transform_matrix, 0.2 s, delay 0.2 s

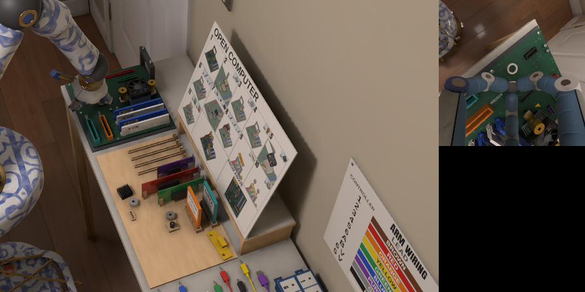R 402 209 53, 0 43 -90, 90 40 19, 14, tips 0 -14 132, 14 7 133, -13 7 133. Base. Camera 121 -1083 1516, 29 55 -78, 91 -40 6
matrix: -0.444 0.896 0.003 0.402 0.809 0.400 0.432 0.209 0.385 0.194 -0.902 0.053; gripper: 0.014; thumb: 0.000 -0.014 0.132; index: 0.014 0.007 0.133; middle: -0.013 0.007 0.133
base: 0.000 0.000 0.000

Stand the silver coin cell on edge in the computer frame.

matrix: -0.501 0.865 0.004 0.396 0.747 0.430 0.508 0.256 0.438 0.258 -0.861 0.038; gripper: 0.000; thumb: 0.000 -0.012 0.131; index: 0.007 0.004 0.130; middle: -0.007 0.004 0.130
